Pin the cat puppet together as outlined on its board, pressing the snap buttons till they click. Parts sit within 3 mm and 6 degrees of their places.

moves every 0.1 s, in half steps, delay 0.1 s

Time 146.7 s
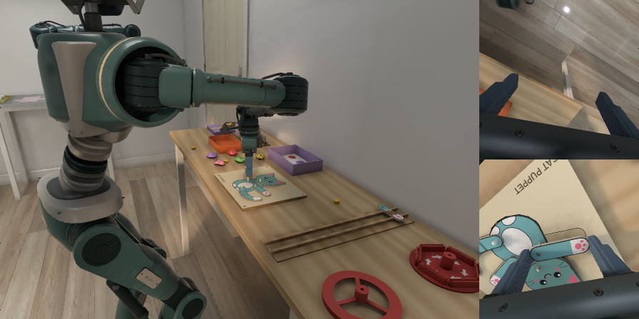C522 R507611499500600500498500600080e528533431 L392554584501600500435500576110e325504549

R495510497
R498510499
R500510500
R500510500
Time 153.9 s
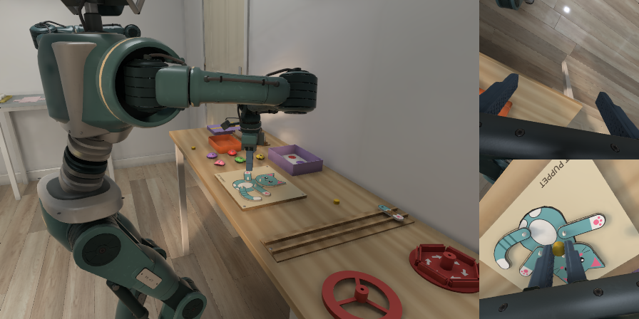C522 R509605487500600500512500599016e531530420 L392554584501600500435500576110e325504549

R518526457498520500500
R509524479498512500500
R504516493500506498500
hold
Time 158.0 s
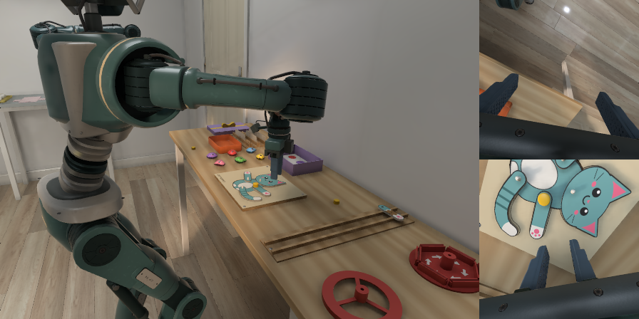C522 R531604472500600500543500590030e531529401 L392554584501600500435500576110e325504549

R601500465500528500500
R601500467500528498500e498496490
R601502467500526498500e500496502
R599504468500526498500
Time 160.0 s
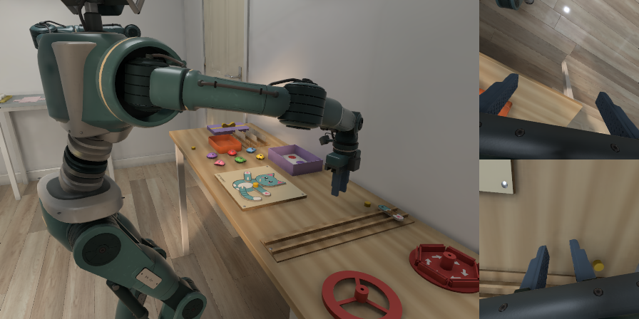C522 R575611459501600499574500568030e531533402 L392554584501600500435500576110e325504549

R517494496497478497500
R523492494495472495500
R528490495495468495500
R528490495497466495500
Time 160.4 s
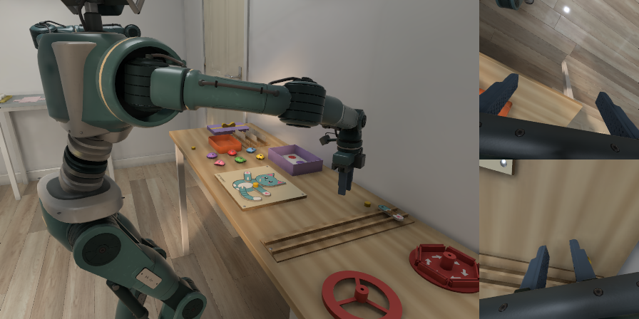C522 R579610458504600497561500579030e531533404 L392554584501600500435500576110e325504549

R528490495496466493500
R528490495496468493500
R528490495496468493500
R530490495498466492500
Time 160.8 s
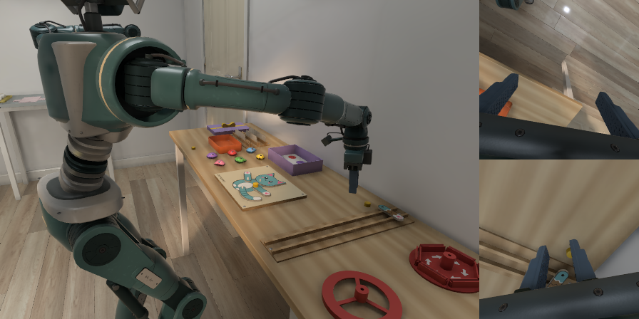C522 R585607457510599496539500592030e531532405 L392554584501600500435500576110e325504549

R528490497499466494500
R524490496499470494500
R520492499499476494500
R516494498499482494500
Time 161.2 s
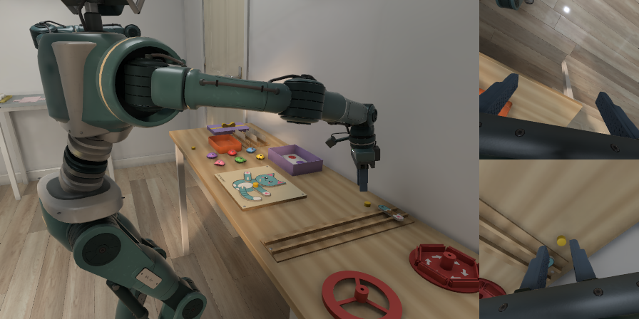C522 R591605456515599498515500599030e531532406 L392554584501600500435500576110e325504549

R510496500499488496500
hold
R502500500
hold
hold
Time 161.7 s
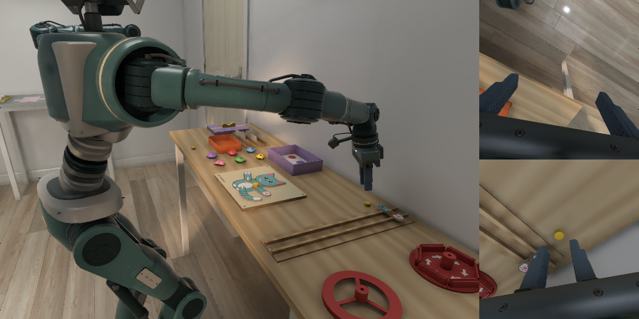C522 R593605456517598498508500600030e531531406 L392554584501600500435500576110e325504549

R506502501
R512504499
R514514499
R516526496
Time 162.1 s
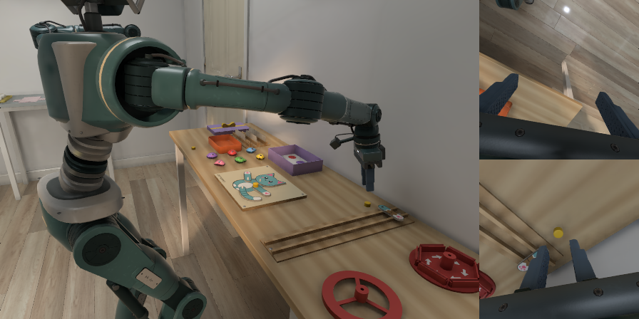C522 R594605456517598498508500600030e531532407 L392554584501600500435500576110e325504549

R510538498
R504542499
R502542500
R500536502
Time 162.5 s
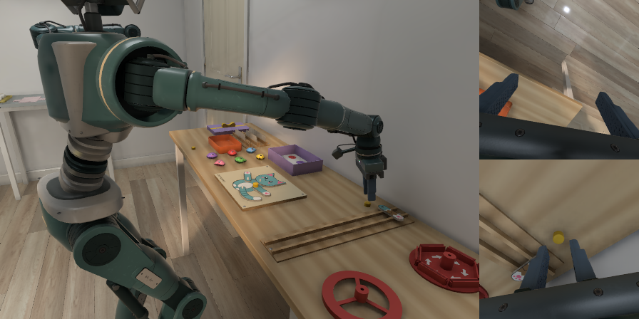C522 R596614455517599498508500600030e531536411 L392554584501600500435500576110e325504549

R500526500
R500516500
R500508500
hold
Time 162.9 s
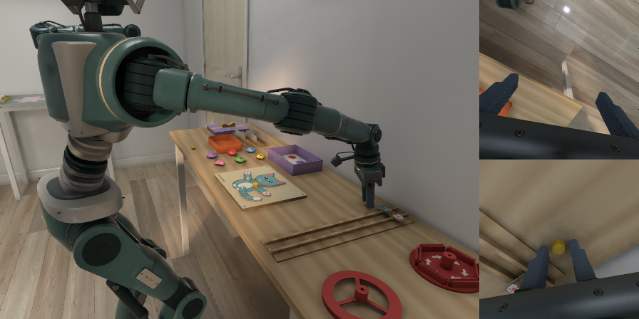C522 R596619456517599498508500600030e530540414 L392554584501600500435500576110e325504549

hold
R500500500500498500470
hold
hold
hold
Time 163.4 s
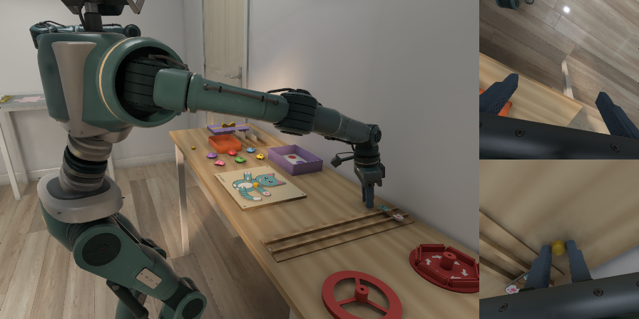C522 R596619456517599499507500600019e530540414 L392554584501600500435500576110e325504549

hold
hold
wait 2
R500486500
R500470498
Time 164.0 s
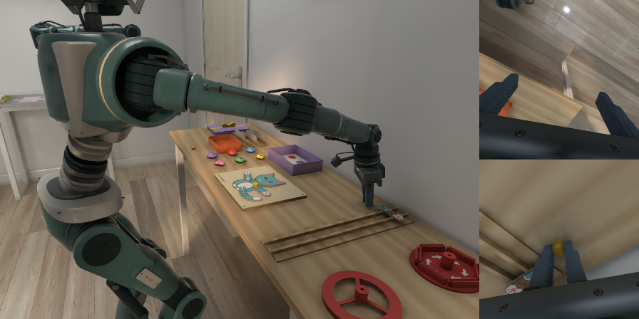C522 R596618456517599499507500600016e530539413 L392554584501600500435500576110e325504549

R500448498
R492434502500502500500
R465438508500506500500e505456460
R433452514500512502500
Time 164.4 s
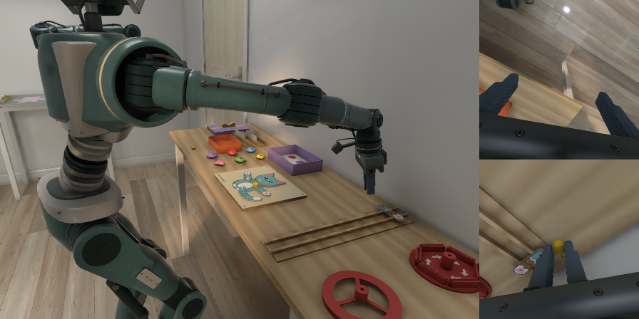C522 R595607456518598499509500600016e531534409 L392554584501600500435500576110e325504549

R414474517500522502500
R404492521500530502500
R401500524499532502500
R400500522499532502500
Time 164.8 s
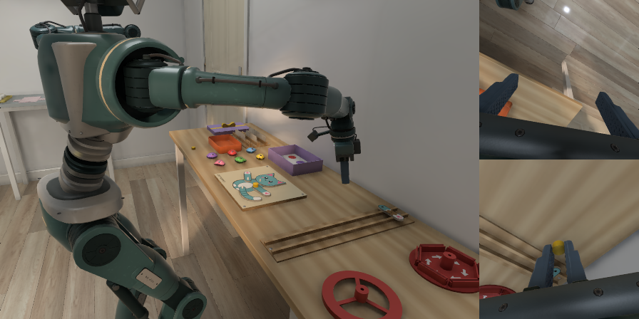C522 R576601460517598496526500597016e531528399 L392554584501600500435500576110e325504549

R400502522500532500500
R400502522500532500500
R400502522500532502500
R400502522500534502500
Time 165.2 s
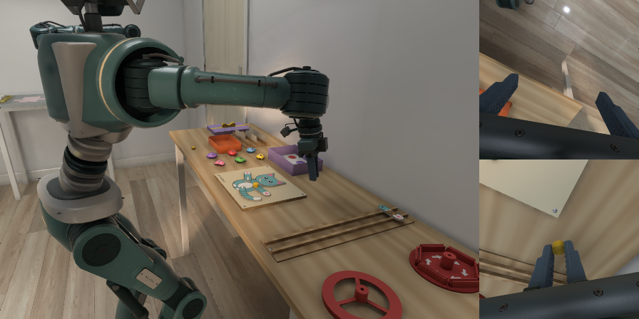C522 R553601465516598492548500588016e530527398 L392554584501600500435500576110e325504549

R400502522499534502500e504500524
R400500522498532500500e504500534
R402500521500532500500e504504532
R402502521500532500500e503508538
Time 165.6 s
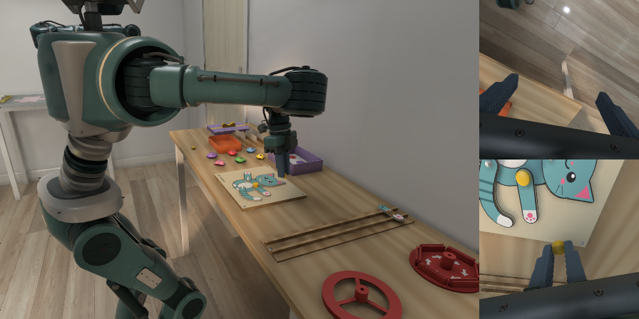C522 R528601470513598488571500571016e531528404 L392554584501600500435500576110e325504549

R403504523500532500500e503510545
R405508523500532500500e500514551
R416522518500530500500e498520550
R433534514500526500500
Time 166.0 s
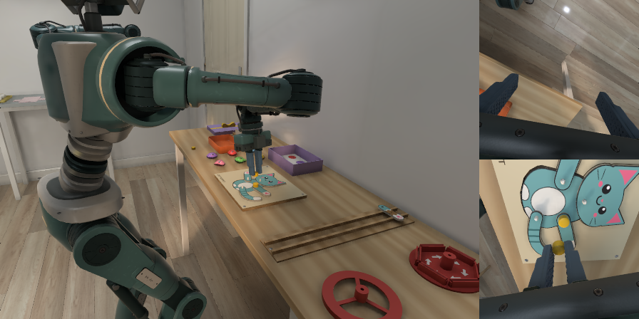C522 R510603474510598485584500555016e531529412 L392554584501600500435500576110e325504549

R459536510500520502500
R483530504500512502500
R496516501500506500500
hold
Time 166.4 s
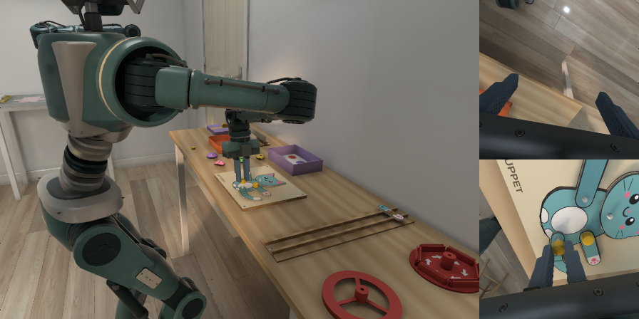C522 R502610475507598484590500543016e530535419 L392554584501600500435500576110e325504549

R500500500
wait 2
R502504500
R502510500
R500512498
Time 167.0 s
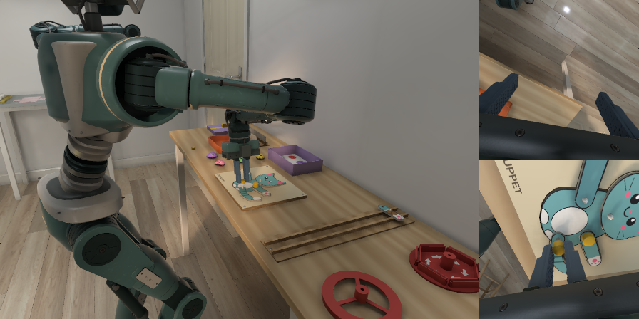C522 R502610475507598484590500543016e530535419 L392554584501600500435500576110e325504549

R500510500
R500510500
R500512500
R500512500
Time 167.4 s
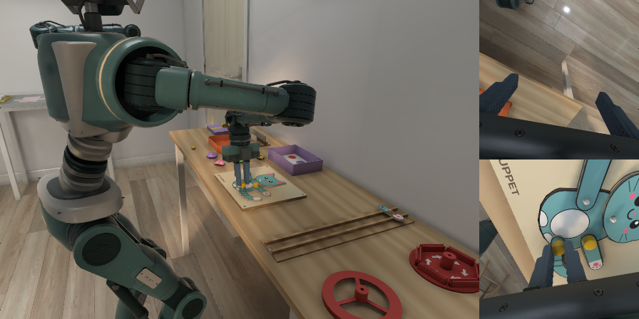C522 R502613475507598484590500543016e530536419 L392554584501600500435500576110e325504549

R500510500
R500512500
R502516500
R502520500
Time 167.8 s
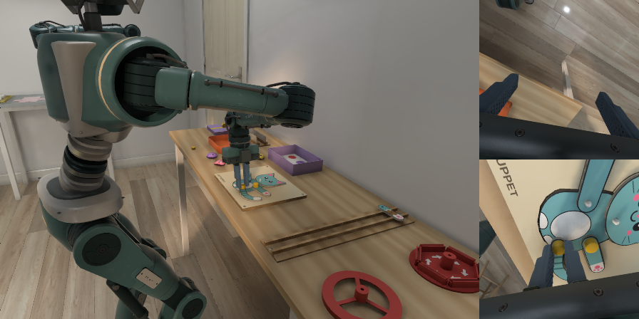C522 R502614475508598484590500543016e530537419 L392554584501600500435500576110e325504549

R502524500
R502502501
R502498500
hold
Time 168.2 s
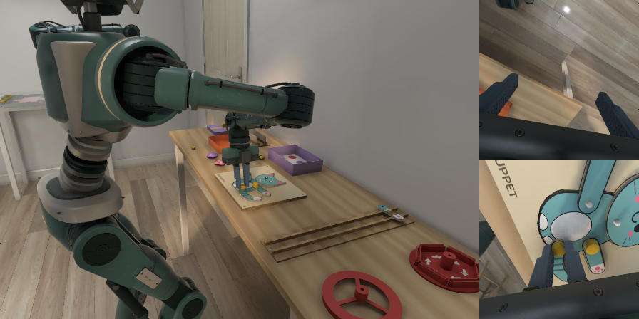C522 R502615475508598484590500543016e530537420 L392554584501600500435500576110e325504549

hold
hold
hold
R500500500500500500514
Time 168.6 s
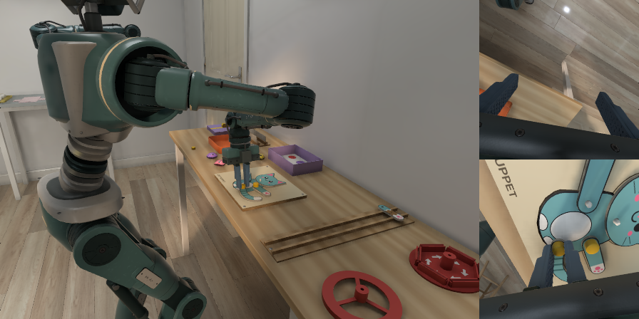C522 R502615475507598484590500543016e530537419 L392554584501600500435500576110e325504549

R500500498
hold
hold
hold
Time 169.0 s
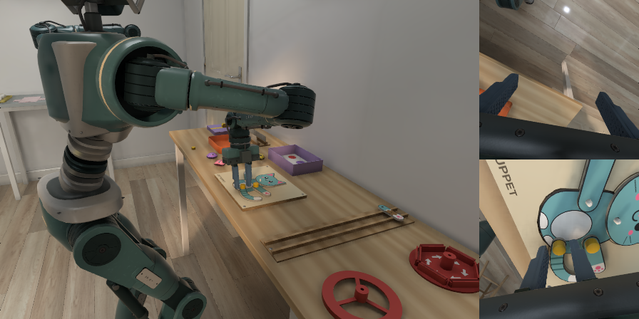C522 R502615475507599484590500543030e530537419 L392554584501600500435500576110e325504549

R500490500
R500476500
R502456493
R506436482
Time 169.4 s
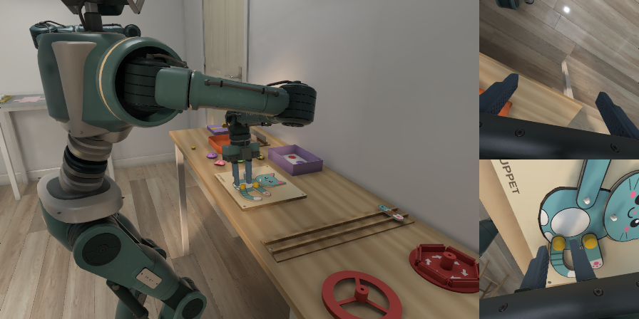C522 R502611475507599484590500543030e530536419 L392554584501600500435500576110e325504549

R515436459
R527448434
R533468414
R537486407500500502500
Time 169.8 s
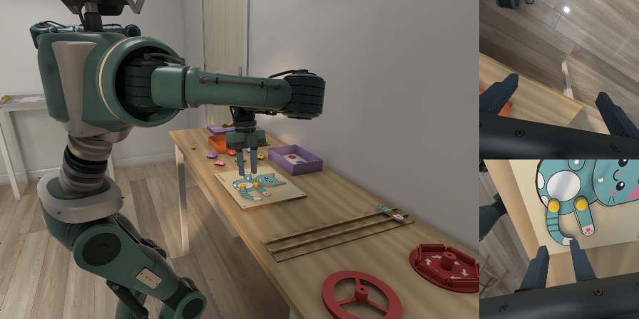C522 R507598464508599485590500543030e531529407 L392554584501600500435500576110e325504549

R539496404
R537498405
R537498405
R539498404
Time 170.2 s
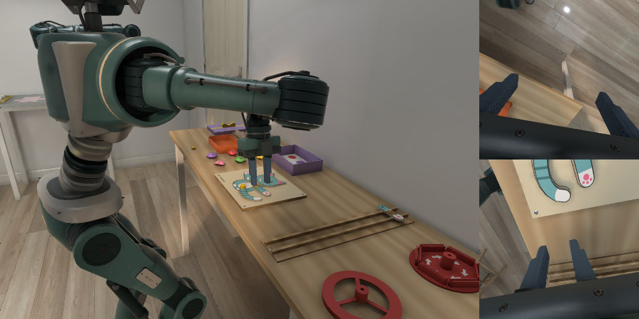C522 R516597442507599485590500543030e526527381 L392554584501600500435500576110e325504549

R539498404
R539498406500500500500
R537498407
R537500405
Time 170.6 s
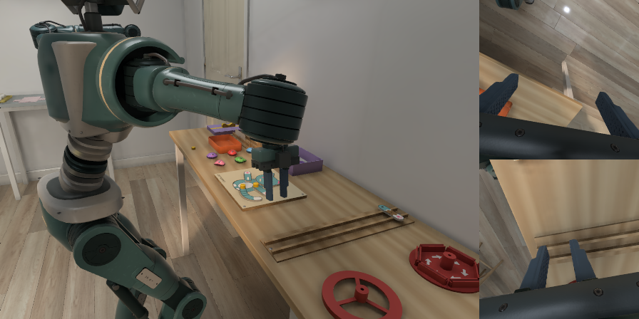C522 R525596421507599485590500543030e512526359 L392554584501600500435500576110e325504549

R539500404500500500500
R541498406e430502449 Le500498500
R539498406
R539498406500500500500
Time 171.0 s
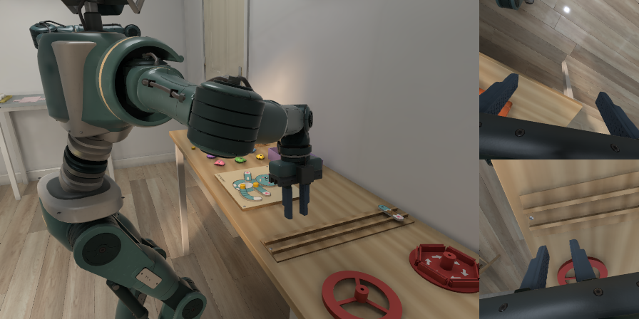C522 R534596400507599485590500543030e496525345 L392554584501600500435500576110e325504549

R539498404
R539498404e456500480
R541498404e463502484
R541498406e472500488
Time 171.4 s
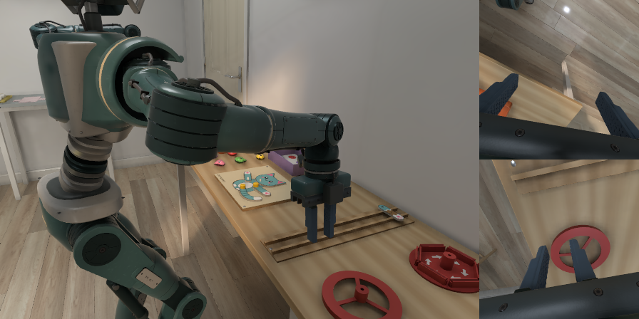C522 R543595378507599484590501543030e484525339 L392554584501600500435500576110e325504549

R539498406500500498500e480500493
R539498404e489502497
R541496404e496502499
R541498404e504500501
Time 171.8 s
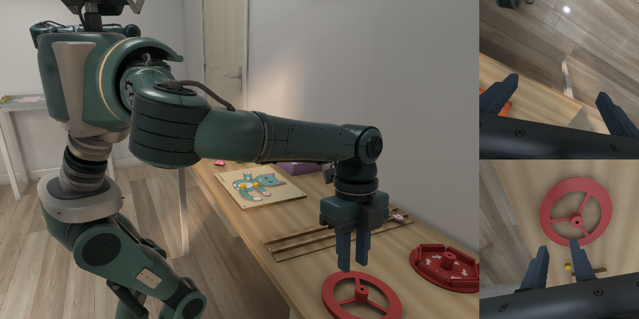C522 R552594357507599484590500543030e480526337 L392554584501600500435500576110e325504549

R539500404e509500504
R539502404e518506508
R536516417
R528538436500500498500
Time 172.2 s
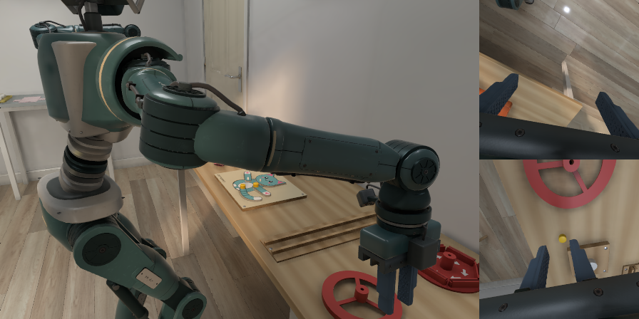C522 R561595336507599485590500543030e483526338 L392554584501600500435500576110e325504549

R517546461
R508540482
R503526495
hold
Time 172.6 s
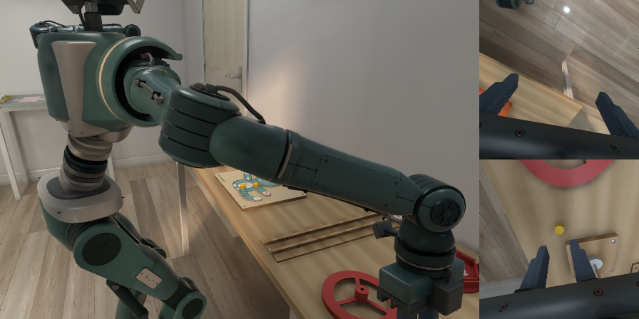C522 R564604328507599485590500543030e488527341 L392554584501600500435500576110e325504549

hold
R500502500
R502508500
R504516499
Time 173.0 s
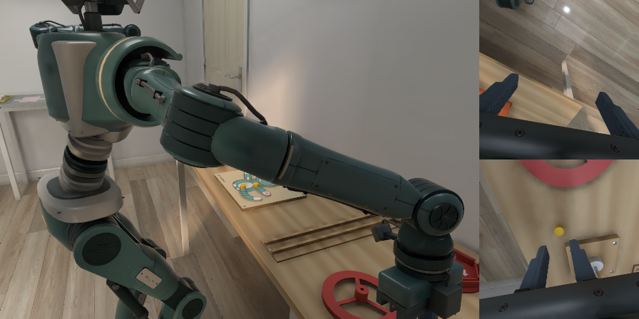C522 R564605328507599485590500543030e489527341 L392554584501600500435500576110e325504549

R504528499
R502540500
R500544500
R500542500
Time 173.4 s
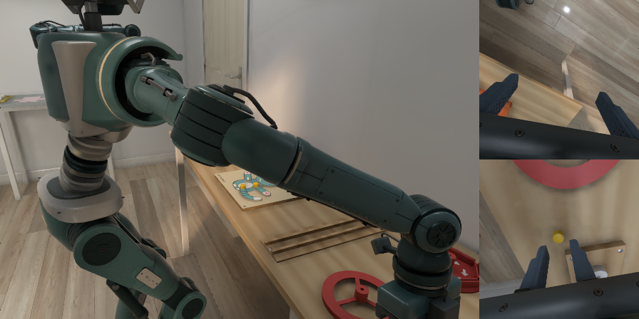C522 R565613328507599485590500543030e493527343 L392554584501600500435500576110e325504549

R500532500
R500520500
R500510500
R500502500498500500500
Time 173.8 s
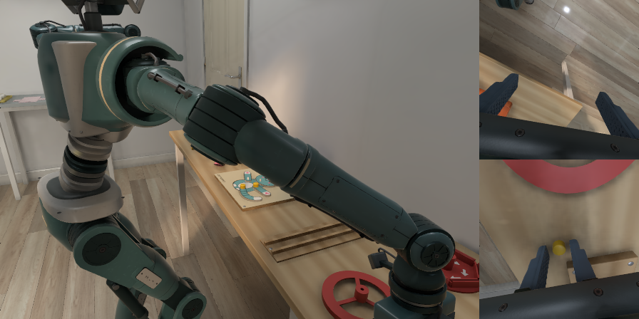C522 R565618328507599485590500543030e495527345 L392554584501600500435500576110e325504549

hold
R500500500500500500470
R500500500
hold
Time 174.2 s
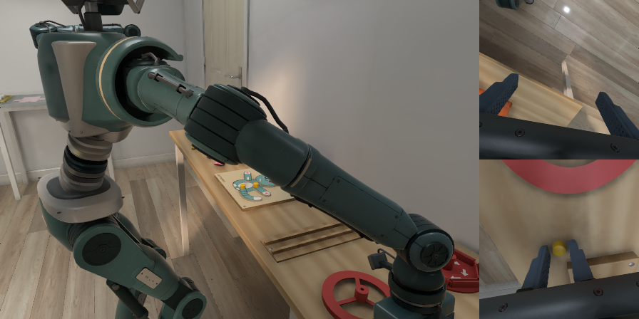C522 R565619328507599484590500543022e496527345 L392554584501600500435500576110e325504549

hold
hold
hold
R500486500
R500466502e476504487
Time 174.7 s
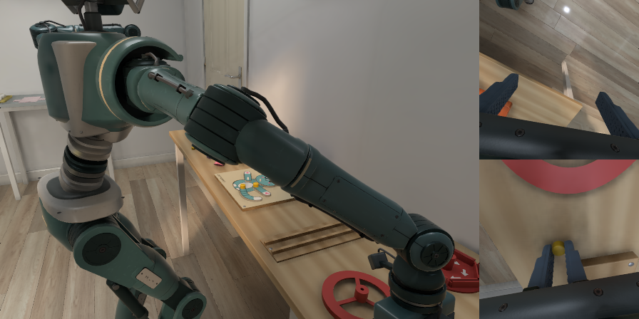C522 R565619328507599484590500543017e496527345 L392554584501600500435500576110e325504549

R499442502
R499424504
R493416520
R488420542
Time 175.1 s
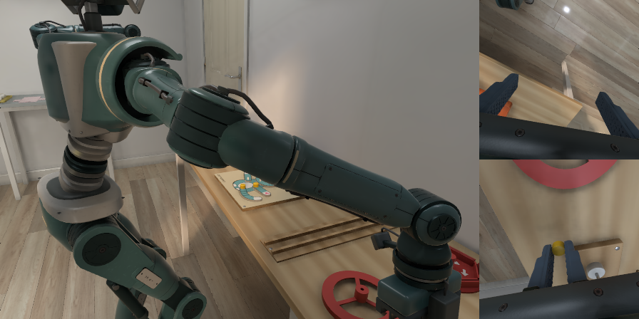C522 R565606329508598484590500543017e490527342 L392554584501600500435500576110e325504549

R480448569e472500488
R473480593502500501500e479502491
R471498604e491498496
R470502604e500498500
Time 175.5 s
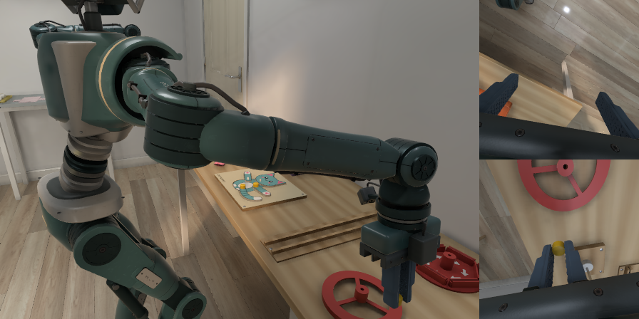C522 R561594343508598484590500543017e483526339 L392554584501600500435500576110e325504549

R470502606500500502500e509500504
R470504604e516500506
R470504604e521502509
R469502602
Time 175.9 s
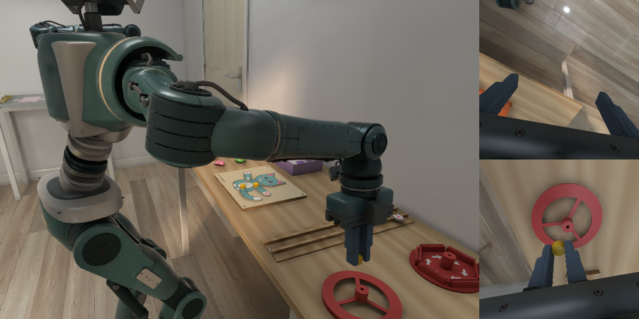C522 R554595366508598484590500543017e485526339 L392554584501600500435500576110e325504549

R471502602
R471502602
R471502604
R471502602
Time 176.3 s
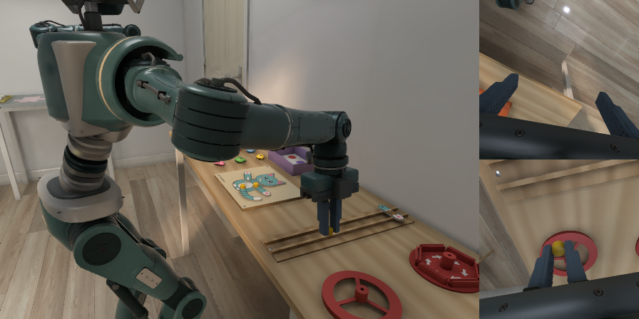C522 R546595392508598484590500543017e496525345 L392554584501600500435500576110e325504549

R471502602
R473502601498500500500
R473502601
R471502602
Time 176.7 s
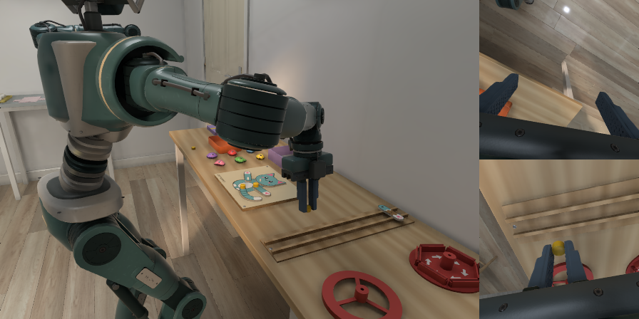C522 R540596412508598484590500543017e506525353 L392554584501600500435500576110e325504549

R471502602
R473502601e561498582
R473502601e555496590
R473500601e548498597
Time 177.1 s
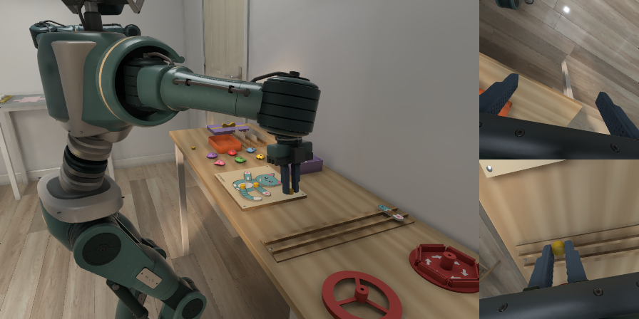C522 R533597434507598484590500543017e520526370 L392554584501600500435500576110e325504549

R471502602500500500500
R473502601
R471502602
R471502602
